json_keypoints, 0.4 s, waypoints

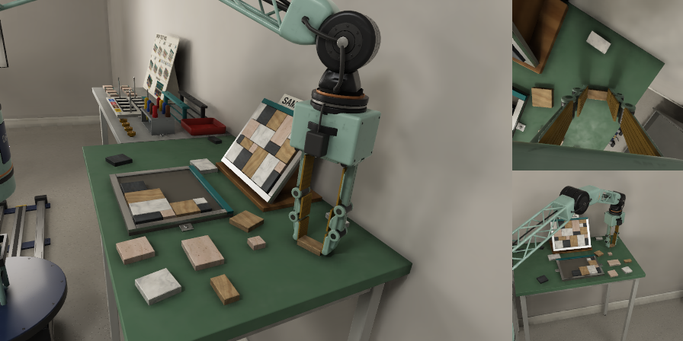R 700 -851 32, 0 0 -100, 36 -93 0, 50. Base. Camera 309 -1283 384, 46 80 -38, 88 -47 8
{"arm": {"points": [699.8, -851.6, 151.5, 687.1, -818.7, 31.6, 712.3, -883.9, 31.4]}, "base": [0.0, 0.0, 0.000]}

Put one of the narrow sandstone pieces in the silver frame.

{"arm": {"points": [692.2, -838.4, 177.1, 680.2, -807.3, 57.1, 703.8, -869.3, 57.0]}, "base": [0.0, 0.7, 0.000]}
